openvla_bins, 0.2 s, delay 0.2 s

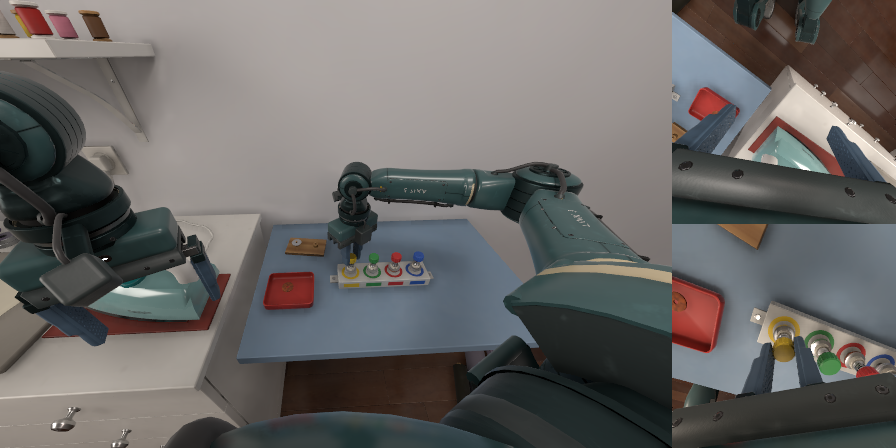R 39 82 564, 0 80 61, 79 -37 48, 24. L -215 103 272, 0 80 61, -88 29 -38, 110. Base. Camera 494, 0 -79 -61

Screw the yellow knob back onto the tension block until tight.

128 128 128 128 196 180 36 128 128 128 128 128 128 255 128 128 128
